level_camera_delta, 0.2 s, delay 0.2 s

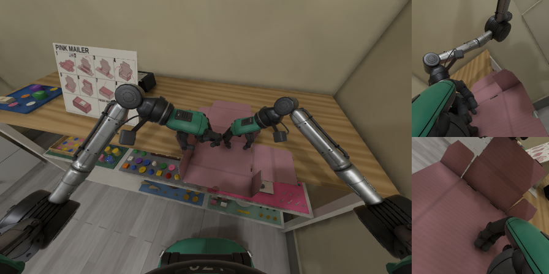R 120 423 330, 0 100 0, -97 0 22, 46, tips 15 14 124, 23 74 125, 6 76 125, -10 41 64, -21 40 58. L -7 322 241, 28 96 0, -96 28 7, 28, tips 16 -17 107, 16 -77 108, 7 -44 74, -10 -41 66, -21 -39 59. Base. Head 0 41. Camera 440, 0 75 66, 100 0 0

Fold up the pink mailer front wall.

R500512500500500501498t500503500i500502500m500501500r500500500l500500500 L540520440499517497499t499500500i500500500m500500500l500500500 B500500500 E499500
